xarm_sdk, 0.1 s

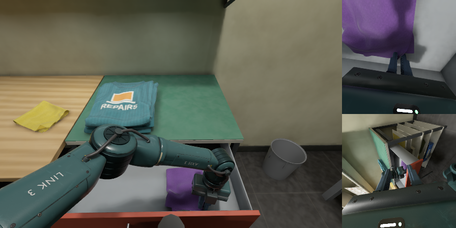R 213 -372 878, 80 36 -47, -44 -19 -88, 44. L 356 -111 687, -16 13 -98, -16 -98 -11, 10. Base. Head 0 40. Camera 114 0 1297, 77 0 -64, 0 -100 0
right.set_servo_cartesian([213.0, -372.0, 877.9, -118.3, 0.3, -66.2])
right.set_gripper_position(339)
left.set_servo_cartesian([355.6, -111.2, 686.8, -173.9, 10.4, -8.2])
left.set_gripper_position(81)
base.move(0.0, 0.0, 0.0)
head.move(0.0, 40.0)

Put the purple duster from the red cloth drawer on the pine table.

right.set_servo_cartesian([213.2, -372.1, 877.9, -118.3, 0.3, -66.2])
left.set_servo_cartesian([355.6, -108.5, 683.8, -173.2, 10.5, -8.1])
left.set_gripper_position(68)
head.move(0.0, 39.9)
